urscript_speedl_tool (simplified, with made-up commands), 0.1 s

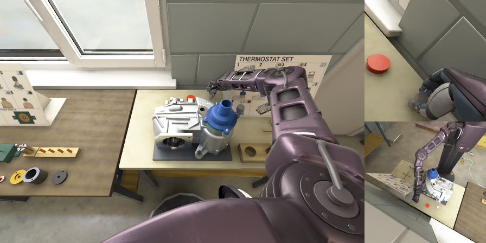R 166 594 577, 0 100 0, -17 0 99, 18, tips 13 24 104, 20 56 105, 5 55 105, -8 33 50, -18 33 45. Base. Head -20 57. Camera 1346, 0 84 55, 100 0 0

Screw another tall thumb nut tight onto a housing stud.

speedl(in_tool([0.016, -0.042, -0.125, 0.01, 0.00, -0.31]), a=5)
rq_move(244)
set_thumb([0.000, 0.000, 0.000])
set_index([0.000, 0.000, 0.000])
set_middle([0.000, 0.000, 0.000])
set_ring([0.000, 0.000, 0.000])
set_little([0.000, 0.000, 0.000])
set_base([0.000, 0.000, 0.00])
set_head([0.00, 0.00])
